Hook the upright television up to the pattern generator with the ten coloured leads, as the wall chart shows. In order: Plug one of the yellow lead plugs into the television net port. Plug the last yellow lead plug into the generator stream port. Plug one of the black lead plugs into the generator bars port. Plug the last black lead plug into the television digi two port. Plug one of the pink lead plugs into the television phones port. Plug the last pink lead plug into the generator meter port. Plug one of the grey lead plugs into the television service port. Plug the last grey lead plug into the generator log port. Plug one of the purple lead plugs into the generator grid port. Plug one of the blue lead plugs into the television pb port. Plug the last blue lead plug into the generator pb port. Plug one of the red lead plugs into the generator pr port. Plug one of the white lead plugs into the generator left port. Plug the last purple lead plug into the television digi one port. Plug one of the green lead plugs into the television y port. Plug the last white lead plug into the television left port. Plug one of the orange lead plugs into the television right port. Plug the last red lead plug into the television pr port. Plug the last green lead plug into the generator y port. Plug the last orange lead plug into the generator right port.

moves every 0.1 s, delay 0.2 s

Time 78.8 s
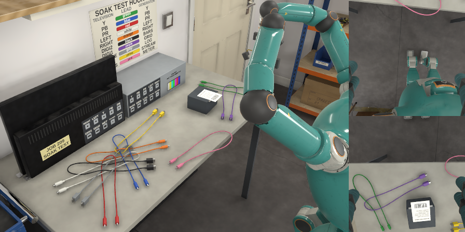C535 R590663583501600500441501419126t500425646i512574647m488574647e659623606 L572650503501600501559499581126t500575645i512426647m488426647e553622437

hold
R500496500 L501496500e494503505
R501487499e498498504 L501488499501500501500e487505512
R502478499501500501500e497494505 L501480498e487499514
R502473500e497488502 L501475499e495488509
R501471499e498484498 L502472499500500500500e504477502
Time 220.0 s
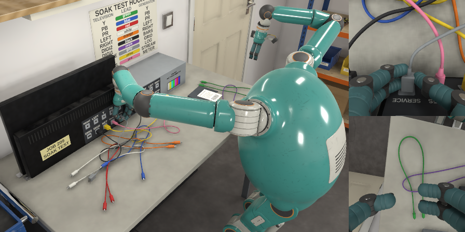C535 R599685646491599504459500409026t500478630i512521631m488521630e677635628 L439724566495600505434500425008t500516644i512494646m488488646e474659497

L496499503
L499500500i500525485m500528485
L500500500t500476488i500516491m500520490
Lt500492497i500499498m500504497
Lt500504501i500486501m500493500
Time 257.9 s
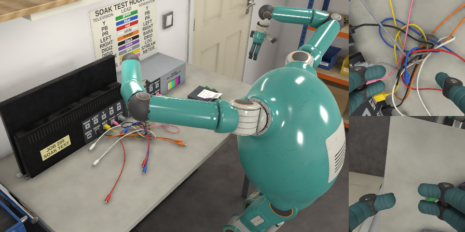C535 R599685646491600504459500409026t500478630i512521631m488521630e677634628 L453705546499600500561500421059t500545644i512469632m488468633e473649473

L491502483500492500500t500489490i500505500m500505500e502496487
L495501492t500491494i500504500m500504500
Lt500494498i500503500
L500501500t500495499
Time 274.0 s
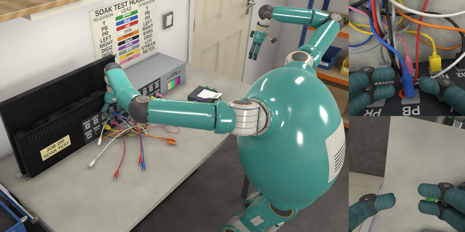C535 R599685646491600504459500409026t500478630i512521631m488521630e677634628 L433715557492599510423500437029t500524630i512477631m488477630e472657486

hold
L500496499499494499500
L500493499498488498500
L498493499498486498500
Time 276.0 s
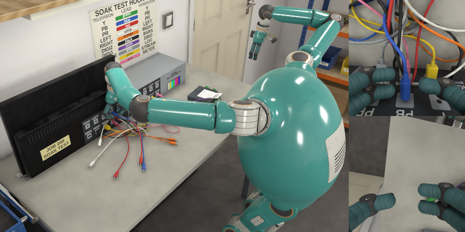C535 R599685646491600504459500409026t500478630i512521631m488521630e677634628 L433714556493600506437500422027t500523630i512478630m488478630e472657487

L499503500502501502500t500496500i500504500m500504500
L499505500504502505500t500498499i500502499m500501500
Lt500494497i500505498m500505498
Lt500497500i500505500m500504500
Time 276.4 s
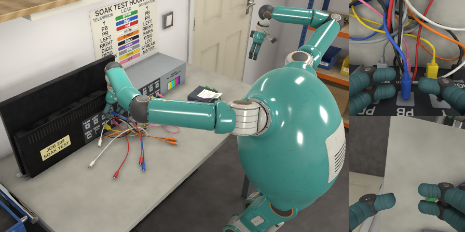C535 R599685646491600504459500409026t500478630i512521631m488521630e677634628 L433716556490599508436500423023t500521629i512480630m488480630e472658485

Lt500497501i500504501m500504501
Li500504501m500503501
Lt500497501i500504501m500504501
Lt500497500i500505500m500505500
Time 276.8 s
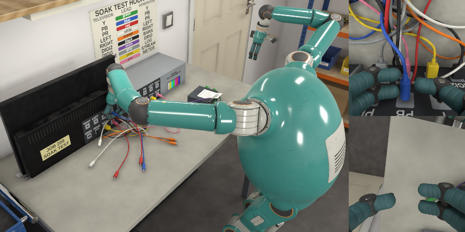C535 R599685646491600504459500409026t500478630i512521631m488521630e677634628 L433716556489599509436500423015t500517629i512485630m488484630e472658484

Lt500496500i500505500m500501500
L500501500t500496500i500505500m500499500
Lt500496500i500501500
Lt500498498i500503498m500504498
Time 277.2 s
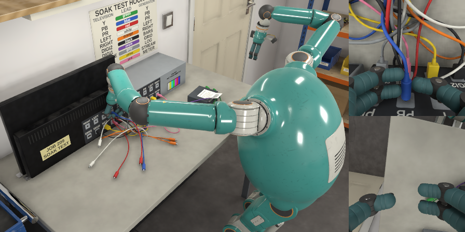C535 R599685646491600504459500409026t500478630i512521631m488521630e677634628 L433716556489599509436500423009t500514630i512489631m488486631e472658484

Lt500493494i500508495m500509496
Lt500488491i500512493m500513494
Li500512493m500512494
Li500511494
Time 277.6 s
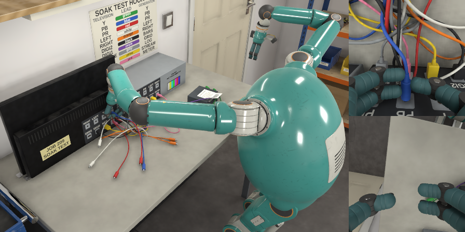C535 R599685646491600504459500409026t500478630i512521631m488521630e677634628 L433716556489599509436500423005t500512628i512491630m488488630e472658484

L497499501499501498500t500488493
L495499503497501496500
L494498505497501497500i500511494
L493499506498500498500
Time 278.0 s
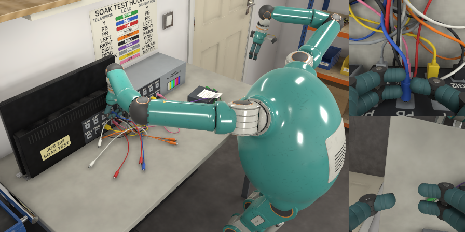C535 R599685646491600504459500409026t500478630i512521631m488521630e677634628 L433716556492599507435500424005t500512628i512491630m488488630e472658487

L492500506499500499500
L493500505
hold
hold
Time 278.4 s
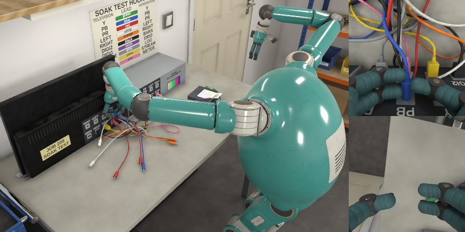C535 R599685646491599504459500409026t500478630i512521631m488521630e677634628 L432715557495600505435500424005t500512628i512491630m488488630e473658491

hold
L497500502
L500501499
L500501499t500492495i500507496m500508496e500496496
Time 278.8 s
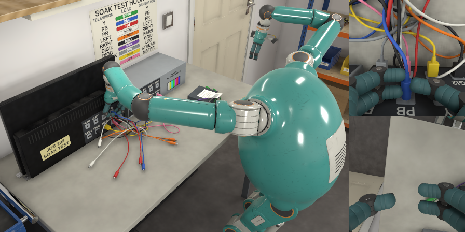C535 R599685646491599504459500409026t500478630i512521631m488521630e677634628 L432715557494600505435500424005t500512628i512491630m488488630e473658491

Lt500499499i500500499m500501499
Lt500504501i500494501m500497501
Lt500505501i500494500m500496500
Lt500505501i500494500m500497500
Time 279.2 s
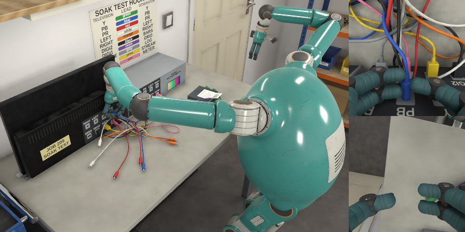C535 R599685646491600504459500409026t500478630i512521631m488521630e677634628 L432715557494600505435500424008t500513629i512489630m488487630e473657490

Lt500503501i500497500m500498500
Lt500501500i500499500
L501499500t500501500i500498500m500498500
L500496500t500501500
L501493499t500504500i500496500m500496500
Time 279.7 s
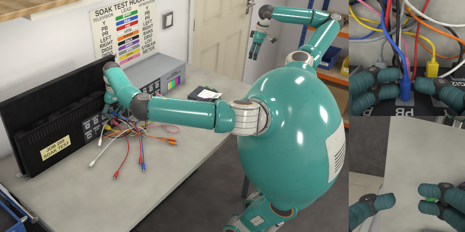C535 R599685646491600504459500409026t500478630i512521631m488521630e677634628 L432716557494600505435500424016t500517629i512484630m488484630e473657490

L509491493t500504500i500496500m500496500
L518489485500498500500
L524488477500486499500
L527488473500473498500
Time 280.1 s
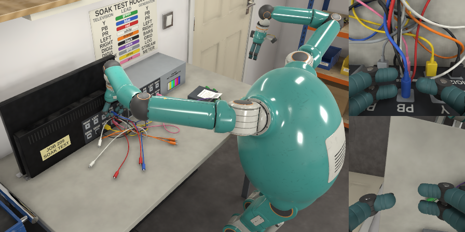C535 R599685646491600504459500409026t500478630i512521631m488521630e677634628 L435713555494600505435500424024t500521629i512480630m488480630e472655484

L526491470499465497500
L524493467499461497500e503489467
L521495466500460497500e505488467
L519496465500460497500
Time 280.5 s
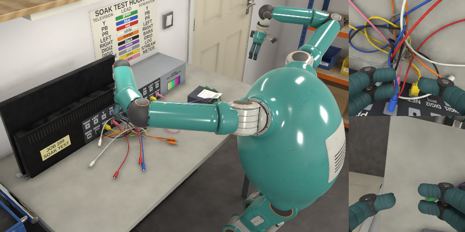C535 R599685646491600504459500409026t500478630i512521631m488521630e677634628 L446708543493600502471500404025t500522629i512479631m488479630e473651469

L517498464500459497500
L516501463500459497500
L516500462500458497500
L516500462500459497500
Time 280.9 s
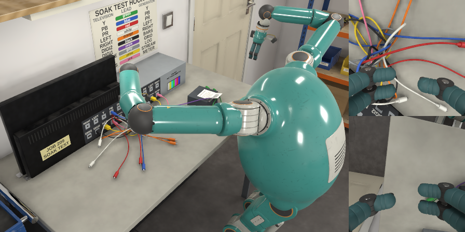C535 R599685646491600504459500409026t500478630i512521631m488521630e677634628 L454707528495600499530501404026t500522629i512479631m488479630e476648455

L515500463501460497500
L515501463501459498500
L515503464501459498500
L515508464501459498500
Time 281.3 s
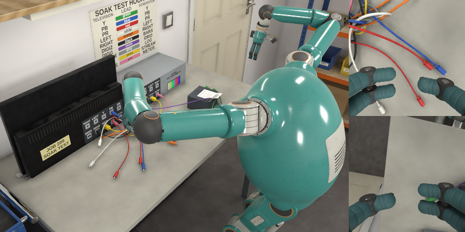C535 R599685646491600504459500409026t500478630i512521631m488521630e677634628 L461707512498600499579500438026t500522629i512479631m488479630e484643439

L513516468502460498500
L510523475501463499500
L505526486501475499500
L502525495501486499500
